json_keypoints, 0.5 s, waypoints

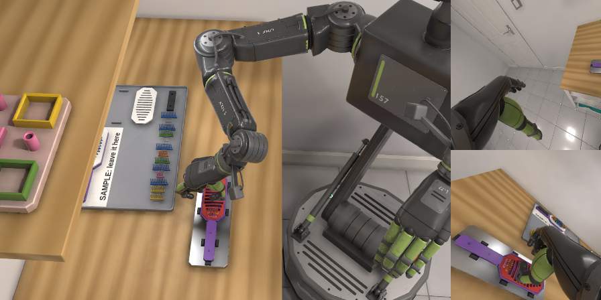R 524 -225 64, 0 -1 -100, 64 -77 1, 22, tips 16 21 106, 17 72 107, 6 43 74, -10 40 66, -21 39 60. L 463 202 351, 0 0 -100, -100 0 0, 96, tips 15 12 123, 21 -106 124, 4 -106 125, -13 -107 122, -28 -104 102. Base. Camera 938 279 1087, -43 -44 -79, -70 71 -1
{"right": {"points": [524.0, -224.3, 183.5, 511.0, -209.0, 63.4, 537.6, -240.9, 63.7], "thumb": [16.5, 21.2, 106.5], "index": [16.6, 72.1, 107.5], "middle": [5.8, 43.4, 73.9], "ring": [-9.5, 40.4, 65.6], "little": [-21.4, 39.2, 59.6]}, "left": {"points": [463.6, 202.0, 471.2, 405.4, 201.8, 351.3, 521.4, 201.8, 351.1], "thumb": [15.0, 12.0, 123.1], "index": [21.1, -105.6, 124.2], "middle": [4.0, -106.2, 125.3], "ring": [-12.5, -106.9, 121.5], "little": [-28.1, -104.4, 102.2]}, "base": [0.0, 0.0, 0.000]}

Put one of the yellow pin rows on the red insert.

{"right": {"points": [555.9, -340.0, 177.6, 543.1, -323.7, 57.6, 570.2, -355.9, 57.7], "thumb": [16.4, 21.3, 106.4], "index": [17.1, 72.5, 107.2], "middle": [5.7, 43.4, 74.1], "ring": [-9.6, 41.3, 64.4], "little": [-20.8, 39.3, 59.0]}, "left": {"points": [463.9, 200.2, 471.5, 405.4, 200.2, 351.7, 521.4, 200.2, 351.2]}, "base": [0.0, 0.1, 0.000]}
